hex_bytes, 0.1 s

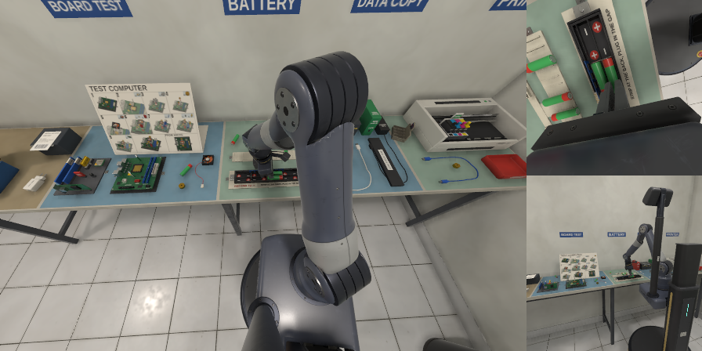R 33 632 399, 25 97 1, 2 0 -100, 6. Base. Head 5 58. Camera 1480, 0 85 53, 100 0 0

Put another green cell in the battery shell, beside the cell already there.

7FA802819800800800EDA800800800800800
